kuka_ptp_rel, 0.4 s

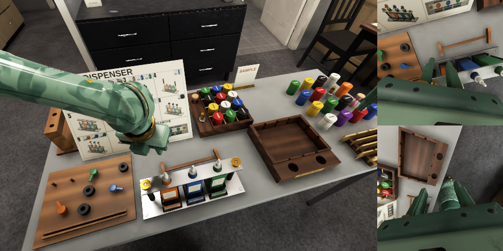R joints 132 78 -114 109 -121 118 -145, 415 -424 310, 1 1 -100, -71 -71 -1, 59. L joints 107 31 -113 124 98 -82 108, 409 97 171, 19 -4 -98, -21 -98 0, 26. Torso joints 313. Base. Head 0 51. Camera 152 0 593, 63 0 -78, 0 -100 0

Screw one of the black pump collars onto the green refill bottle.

L: PTP_REL {A1 -2.98, A2 8.53, A3 -6.23, A4 -6.00, A5 1.47, A6 3.56, A7 26.39}
